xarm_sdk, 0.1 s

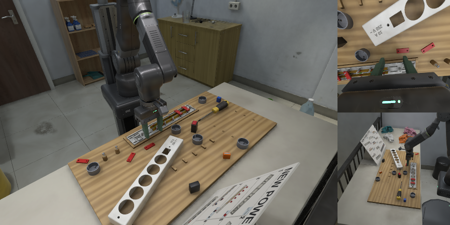R 486 -75 68, 0 1 -100, 14 -99 -1, 52. Base. Camera 1012 -306 556, -71 41 -58, 52 86 -3
arm.set_servo_cartesian([486.0, -75.5, 67.9, -179.6, -0.1, 8.0])
arm.set_gripper_position(400)
base.move(0.0, 0.0, 0.0)

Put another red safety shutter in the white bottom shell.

arm.set_servo_cartesian([501.1, -102.8, 55.0, -180.0, 0.1, 7.5])
base.move(-0.1, 0.1, 0.0)
